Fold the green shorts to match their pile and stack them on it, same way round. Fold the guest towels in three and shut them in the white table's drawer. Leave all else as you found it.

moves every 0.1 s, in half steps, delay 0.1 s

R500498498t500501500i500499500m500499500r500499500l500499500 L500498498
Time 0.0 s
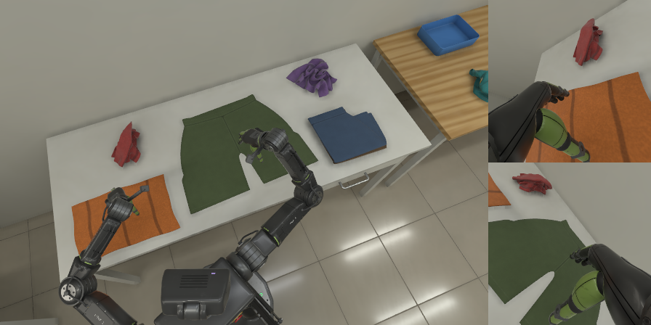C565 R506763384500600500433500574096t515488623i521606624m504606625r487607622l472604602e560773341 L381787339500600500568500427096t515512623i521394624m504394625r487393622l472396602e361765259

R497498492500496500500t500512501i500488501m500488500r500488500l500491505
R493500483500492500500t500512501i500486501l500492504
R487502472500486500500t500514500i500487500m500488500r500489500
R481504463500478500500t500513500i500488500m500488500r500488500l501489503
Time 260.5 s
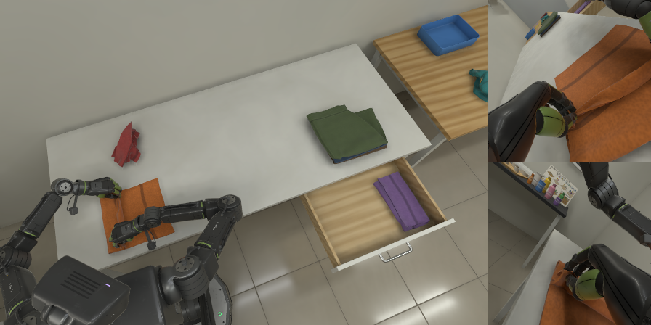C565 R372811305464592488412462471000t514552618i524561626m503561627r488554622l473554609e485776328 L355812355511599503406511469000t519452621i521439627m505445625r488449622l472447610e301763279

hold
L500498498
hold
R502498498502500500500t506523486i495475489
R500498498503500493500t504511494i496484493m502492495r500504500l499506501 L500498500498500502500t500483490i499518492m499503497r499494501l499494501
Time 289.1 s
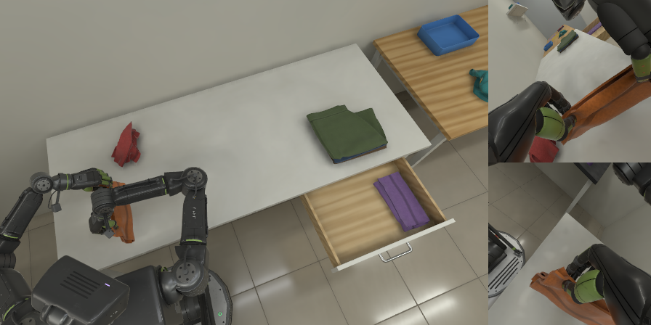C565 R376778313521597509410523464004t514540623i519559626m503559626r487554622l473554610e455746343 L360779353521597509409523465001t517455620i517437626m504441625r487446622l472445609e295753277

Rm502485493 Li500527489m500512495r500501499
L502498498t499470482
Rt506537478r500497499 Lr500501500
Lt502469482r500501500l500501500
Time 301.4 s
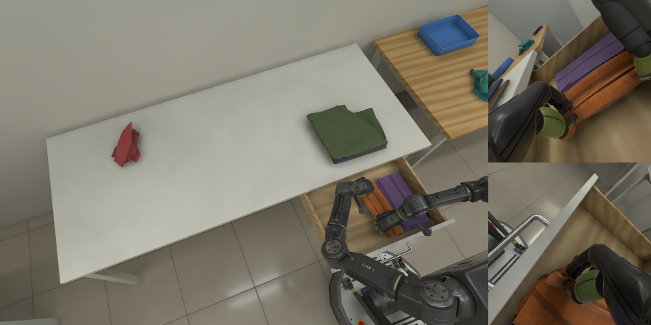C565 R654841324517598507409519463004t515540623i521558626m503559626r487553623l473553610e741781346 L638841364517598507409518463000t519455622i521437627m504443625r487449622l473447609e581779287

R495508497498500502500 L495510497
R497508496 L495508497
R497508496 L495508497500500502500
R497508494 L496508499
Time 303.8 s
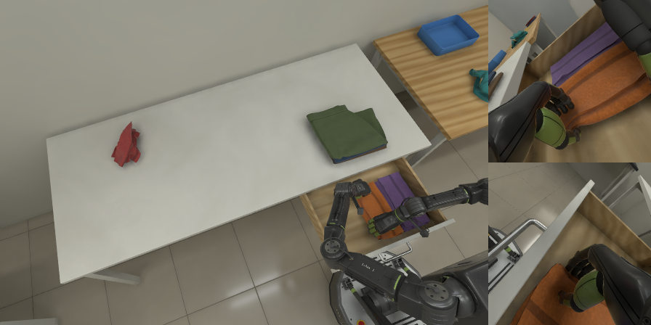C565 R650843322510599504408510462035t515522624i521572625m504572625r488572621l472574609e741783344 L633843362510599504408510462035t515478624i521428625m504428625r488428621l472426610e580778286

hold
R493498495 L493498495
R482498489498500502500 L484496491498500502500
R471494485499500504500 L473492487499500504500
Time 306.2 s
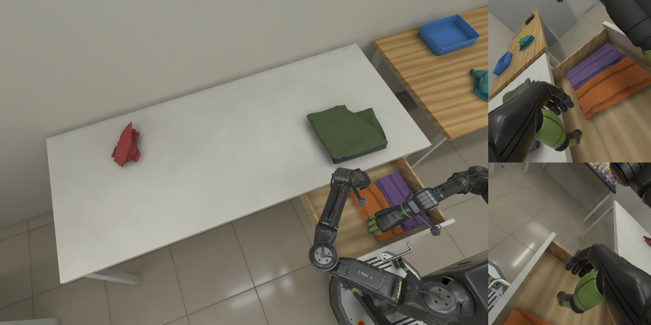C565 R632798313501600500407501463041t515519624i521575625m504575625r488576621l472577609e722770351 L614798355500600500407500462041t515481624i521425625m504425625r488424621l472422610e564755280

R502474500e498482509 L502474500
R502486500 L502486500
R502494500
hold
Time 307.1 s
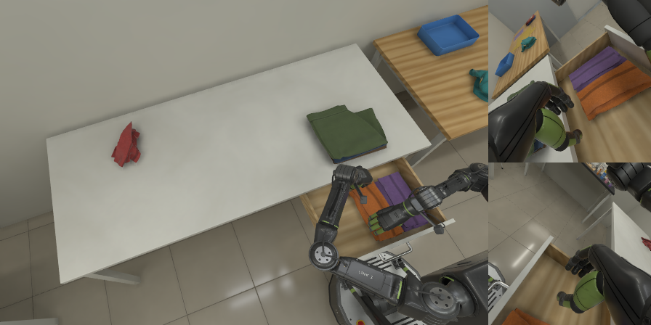C565 R631793313500600500407500463041t515519624i521575625m504575625r488576621l472577609e720766353 L614793355500600500407500462041t515481624i521425625m504425625r488424621l472422610e563753281

B507516501
B509520501
B511524501
B513528501
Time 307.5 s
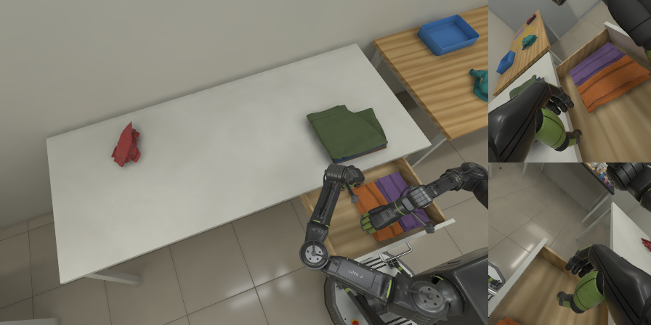C565 R623793314500600500407501462041t515519624i521575625m504575625r488576621l472577609e712766354 L605794356500600500407500462041t515481624i521425625m504425625r488424621l472422610e556753281

B515532501
B516536501
B518539501
B519542501
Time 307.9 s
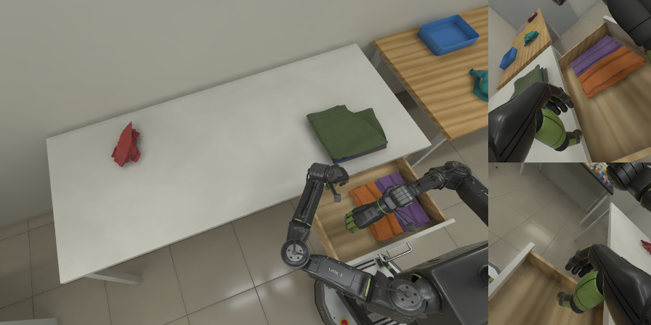C565 R607793315500600500407501462041t515519624i521575625m504575625r488576621l472577609e697766355 L589794357500600500408500462041t515481624i521425625m504425625r488424621l472422610e541753282

B521546501
B522549501
L500498498 B523552502
B524554502
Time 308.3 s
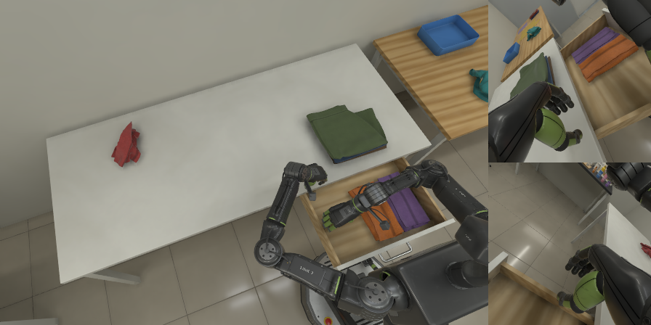C565 R585793317501600500408501462041t515519624i521575625m504575625r488576621l472577609e676766357 L567794359500600500408500461041t515481624i521425625m504425625r488424621l472422610e520753284

B526556502
B527559501
B528561502
B529563502
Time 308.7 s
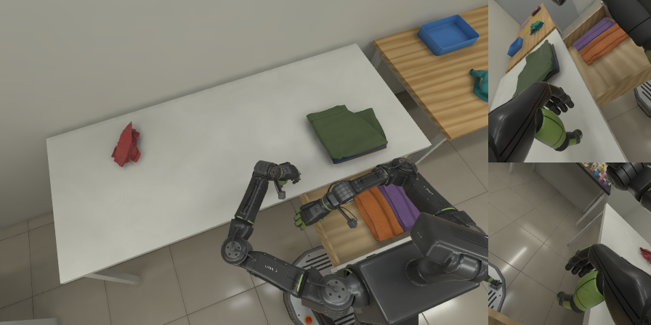C565 R558793319500600500408501461041t515519624i521575625m504575625r488576621l472577609e649766359 L539794361500600500408500461041t515481624i521425625m504425625r488424621l472422610e493753285

B529564502
B530565502
B530567502
B531568502
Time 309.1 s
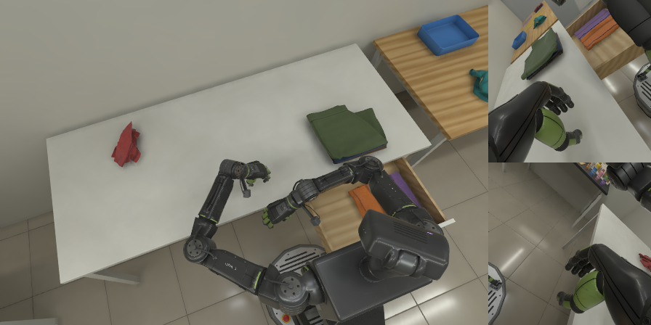C565 R527793321501600500408501461041t515519624i521575625m504575625r488576621l472577609e618766362 L508794363500600500408500460041t515481624i521425625m504425625r488424621l472422610e463753287

B531568502
B531568502
B531568502
B531568502
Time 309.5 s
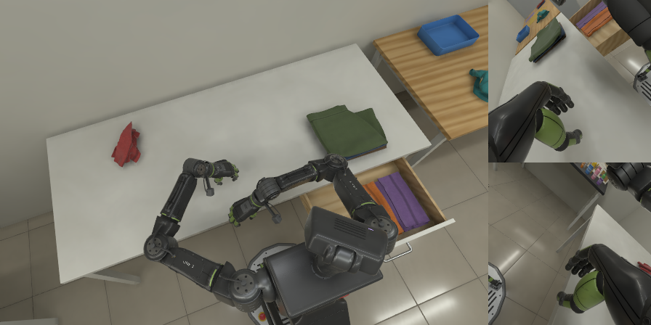C565 R494793323501600500408501460041t515519624i521575625m504575625r488576621l472577609e586766365 L475794365500600500408500460041t515481624i521425625m504425625r488424621l472422610e431753288

B531568502
B530567502
B530565502
B529564502
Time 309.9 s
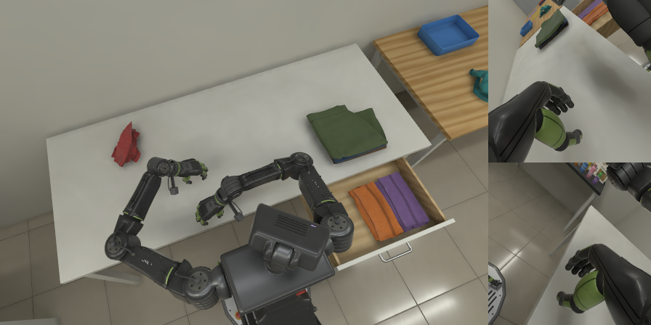C565 R462793325501600500408501460041t515519624i521575625m504575625r488576621l472577609e553766367 L443794366500600500409500459041t515481624i521425625m504425625r488424621l472422610e399753290

B529563502
B528562501
B527559501
B526557502
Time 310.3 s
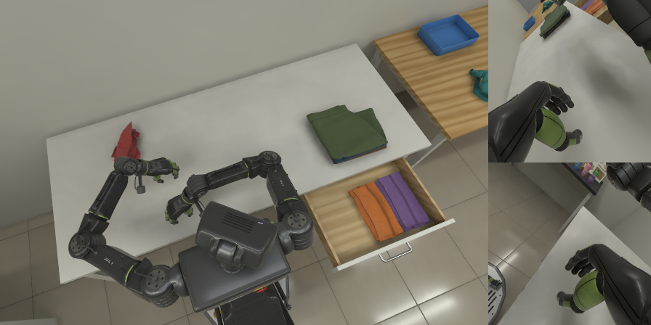C565 R433793327501600500409501459041t515519624i521575625m504575625r488576621l472577609e523766369 L413794368500600500409500459041t515481624i521425625m504425625r488424621l472422610e369753291

B525555502
B524552501
B522549501
B521546502
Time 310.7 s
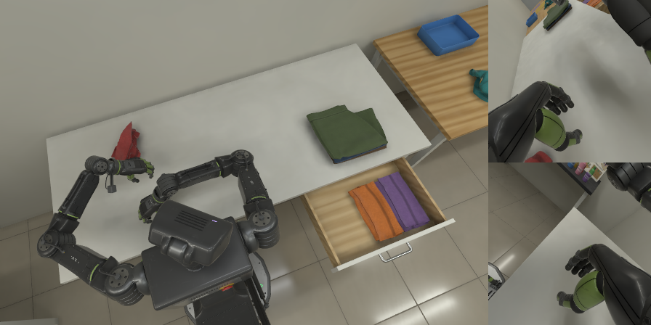C565 R407793328501600500409501459041t515519624i521575625m504575625r488576621l472577609e497766371 L387794369500600500409500458041t515481624i521425625m504425625r488424621l472422610e343752292

B520543502
B518540501
B516537501
B515533501
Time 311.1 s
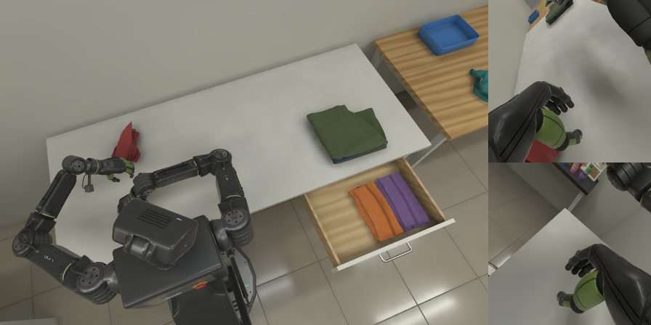C565 R387793329501600500409501458041t515519624i521575625m504575625r488576621l472577609e476766372 L367794370500600500409500458041t515481624i521425625m504425625r488424621l472422610e322752293

B513529501
B511525500
B510521500
B508517501
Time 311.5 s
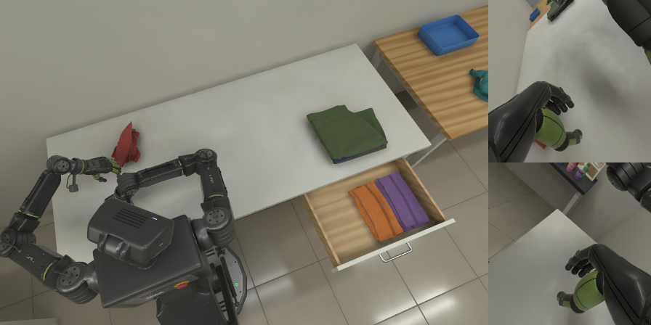C565 R374793329501600500409501458041t515519624i521575625m504575625r488576621l472577609e462766373 L354794370500600500409500458041t515481624i521425625m504425625r488424621l472422610e308752293

B506513501
B504509500
hold
hold
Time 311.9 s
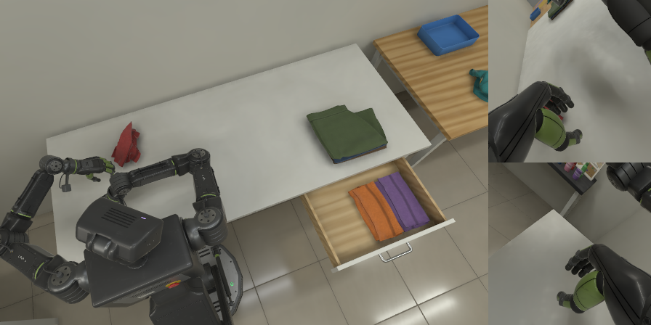C565 R368793329501600500409501458041t515519624i521575625m504575625r488576621l472577609e455766373 L348794370500600500409500458041t515481624i521425625m504425625r488424621l472422610e301752293

hold
hold
hold
hold
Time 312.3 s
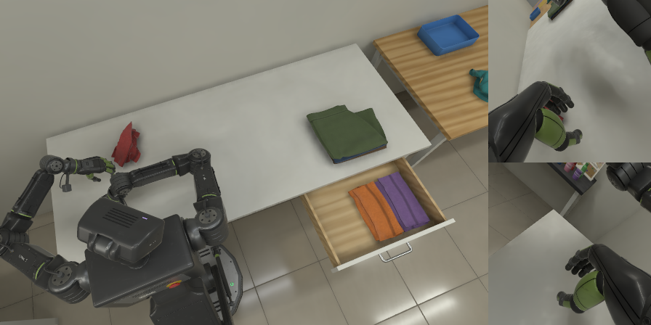C565 R368793329500600500409501458041t515519624i521575625m504575625r488576621l472577609e455766373 L349794370500600500409500458041t515481624i521425625m504425625r488424621l472422610e301752293

R510494512500506502500t500504500i500498500m500499500r500497500l500498500 L496494501500494500500t501496500i500501500r500503500l500503500
R522488531502512502500t501513498i500493499m500496499 L492488503502488500500t501484497i499507499m500503499
R532482551505518503500t500506499i500496499m500498499 L485480507502480502500t501493499i500502500m500501500
R537478566505524503500t500497501i500501500m500499500 L477476508502472502500t501485497i500508499m500505500
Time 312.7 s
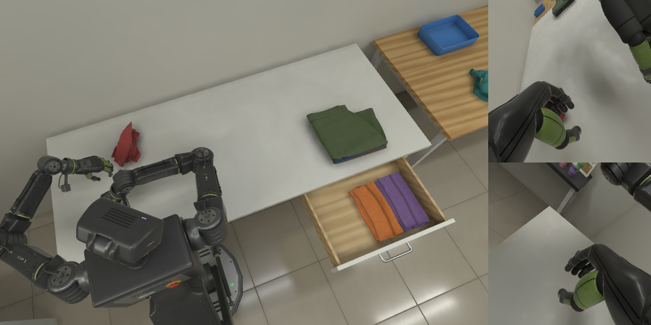C565 R371792334500600501407500464030t516527623i521571625m504573625r488573621l472576609e458766374 L347792371500600500412500452029t515472623i521429625m504427624r488427621l472425610e301752292

R541476578505528503500i500502501 L474476511502468500500t499508502i500498501m500501501
R540476586505530505500 L472476511504466499500
R539478588507530505500 L472476515504466501500
R535480589507530505500 L474478515502464502500
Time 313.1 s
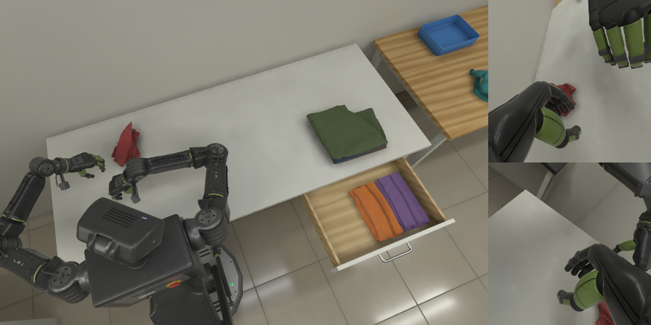C565 R379787351497600505401497484036t515522625i521572626m504573625r488573621l472575609e471763377 L340788374500600503426501433033t515477624i521428625m504428625r488427621l472425610e299750288

R531482588507530505500 L479482516502464500500
R529486588505532505500 L481484518504466501500
R524490587505532505500 L485488519504466501500
R520496588507530505500 L490490520502464500500
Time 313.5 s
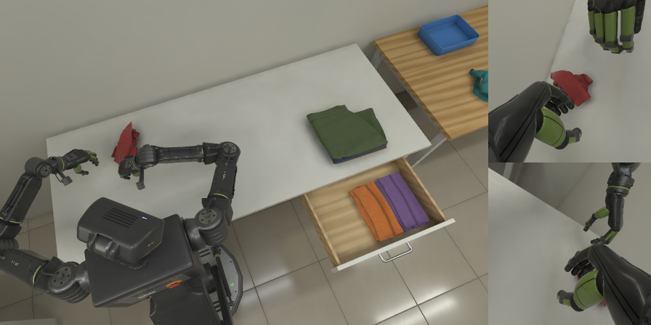C565 R385784370495599510400494507036t515521625i521572626m504573625r488573621l472575609e483761377 L335784378498600504446503416036t514479625i521428626m504428625r488427621l472425610e298748286

R516498588507528507500 L490492522502464500500e502490510
R514500589508528509500 L492494524504466499500e502490510
R513500591508528511500 L492494524504464499500
R509500590506528511500 L492494522504464499500
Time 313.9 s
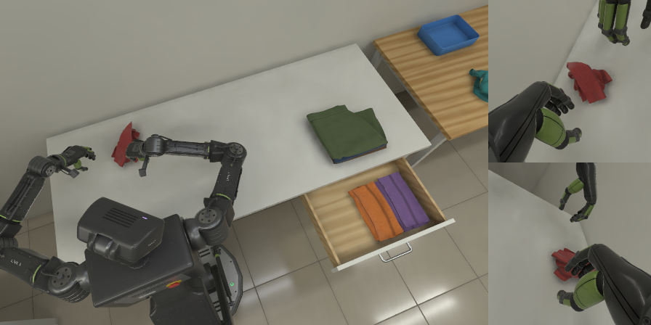C565 R389784390492598517405487527036t515521625i521572626m504573625r488573621l472575609e489761376 L333783383498600506470505405036t514479625i521428626m504428625r488427621l472425610e298746288

R505500593506528511500 L492496522504464499500
R503500593508528509500e496500501 L492496524504464499500
R501502593508528509500 L493496526504464499500
R499502592508526511500 L495496525504466499500
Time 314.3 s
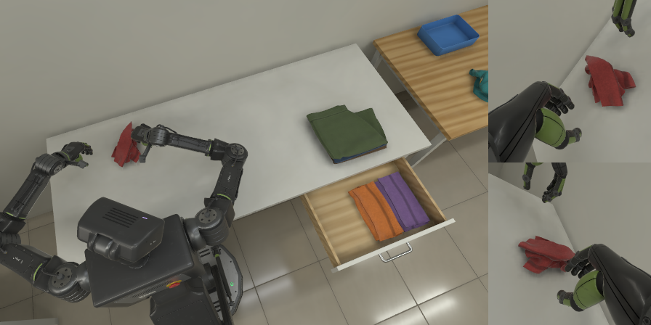C565 R390784411489597523413479546036t515521625i521572626m504573625r488573621l472575609e490762375 L331782389497600508497508400036t514479625i521428626m504428625r488427621l472425610e299746291

R496502586508526511500 L496498523502468500500
R492502579508524509500 L496498521502470500500
R491502563505518507500 L497496515502476500500
R494500542503512506500 L498498511502482500500
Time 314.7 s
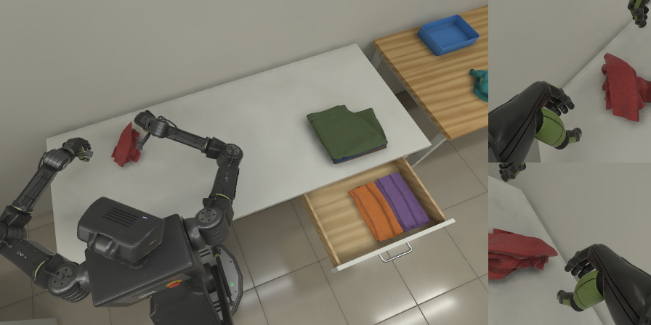C565 R388785429487595529425471559036t515521625i521572626m504573625r488573621l472575609e485763376 L329782394496600509520510402036t514479625i521428626m504428625r488427621l472425610e302747297

R497498519503508504500
R499498504 L502498500
R500498498502500500500
hold
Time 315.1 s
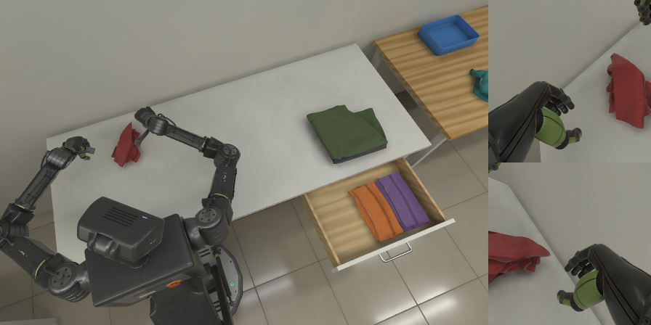C565 R388785434487594531428469562036t515521625i521572626m504573625r488573621l472575609e482764376 L329782395496599509526510404036t514479625i521428626m504428625r488427621l472425610e303747299

R502498498 B501500500
B508499501
B520498503
B532498505
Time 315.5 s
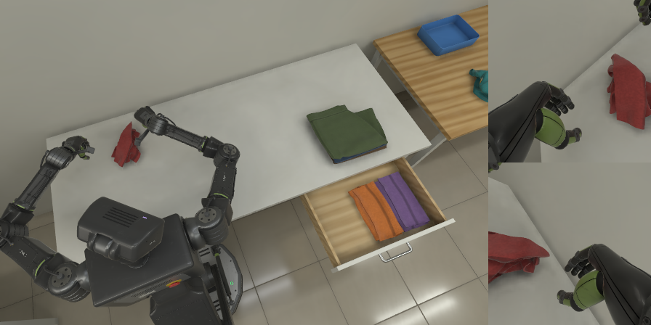C565 R387784435487594532428469562036t515521625i521572626m504573625r488573621l472575609e482764377 L329782396496599510526511404036t514479625i521428626m504428625r488427621l472425610e303747300

B539498505
B539497505
B532497504
B520499503
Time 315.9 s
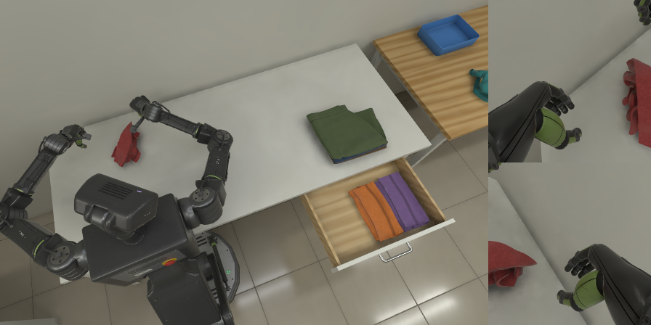C565 R379786451487594531427470561036t515521625i521572626m504573625r488573621l472575609e475764392 L321783412496600509527509404036t514479625i521428626m504428625r488427621l472425610e298747312

hold
hold
hold
hold
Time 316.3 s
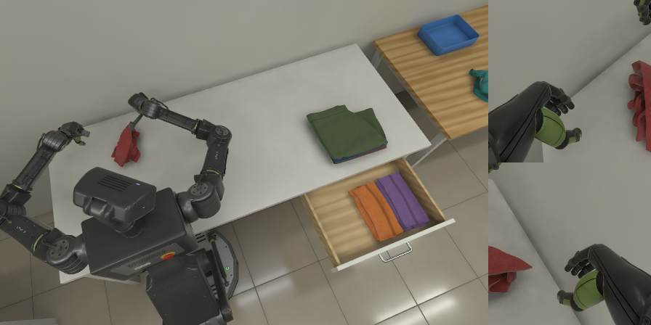C565 R378784452486594532427469560036t515521625i521572626m504573625r488573621l472575609e474764397 L320782412495599510527511404036t514479625i521428626m504428625r488427621l472425610e295747316

hold
hold
hold
hold
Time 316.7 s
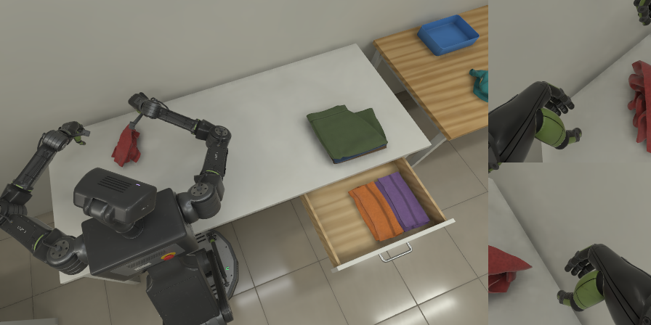C565 R378785453486594531427469561036t515521625i521572626m504573625r488573621l472575609e473764397 L320783414496600509527510404036t514479625i521428626m504428625r488427621l472425610e296747316

hold
hold
R495500497500496498500t500495500i500506500m500505500r500505500l500505500
R491500494497490496500
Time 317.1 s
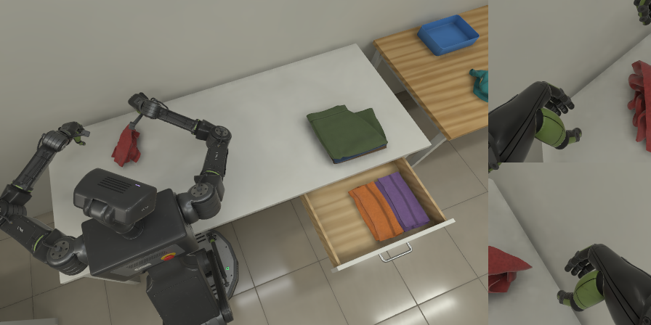C565 R378785453486594531426469560037t515521625i521572626m504573625r488573621l472576609e473764397 L320782413496599509527510404036t514479625i521428626m504428625r488427621l472425610e296747316

R486498490495486495500
R481500487495482493500t500498500
R475500486494478491500
R475502486494474489500
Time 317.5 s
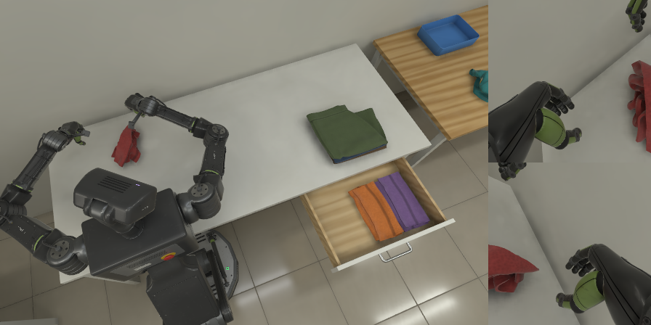C565 R374786450488596526418475552047t515516625i521578626m504578625r488578621l472580609e471762398 L320782413496599509527510404036t514479625i521428626m504428625r488427621l472425610e296747316

R475502486494474489500
R475502484492476491500
R475502484492476491500
R475502486494476491500
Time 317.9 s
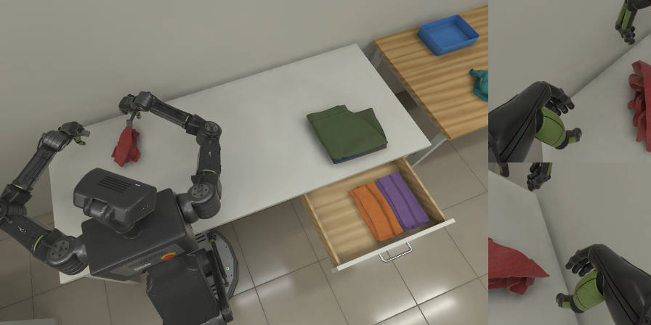C565 R368787447491598518408485537047t515516625i521578626m504578625r488578621l472580609e464758399 L320782413496599509527510404036t514479625i521428626m504428625r488427621l472425610e296747316

R475502486494476491500
R477502486494478491500
R484500489495484493500
R490498492497490494500
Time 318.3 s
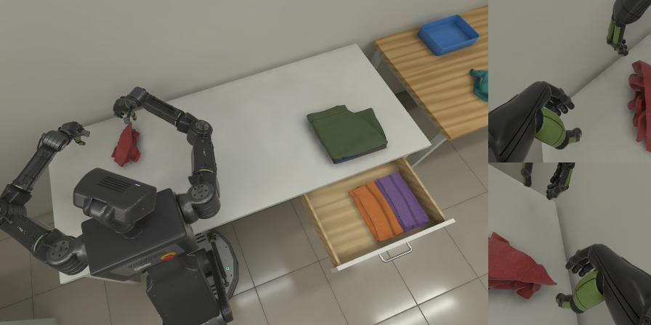C565 R363788444495599513402493521047t515516625i521578626m504578625r488578621l472580609e455756399 L320782413496599509527510404036t514479625i521428626m504428625r488427621l472425610e296747316

R497498494498494498500
hold
hold
R502498500
